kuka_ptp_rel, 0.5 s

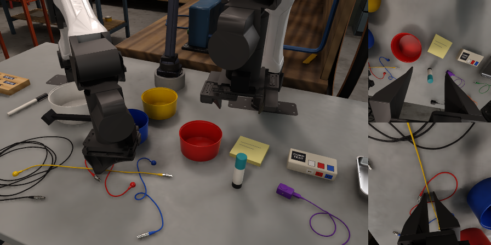R joints 39 46 64 69 88 -57, 423 -48 12, -1 5 -100, -100 -9 1, 17. L joints 14 11 86 85 91 11, 322 230 149, -3 3 -100, 4 100 3, 75. Camera 828 221 456, -80 -16 -58, -21 98 2

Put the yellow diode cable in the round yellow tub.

R: PTP_REL {A1 0.01, A2 -0.41, A3 0.70, A4 -0.81, A5 0.12, A6 -0.01}
R: GRIP(5.4)
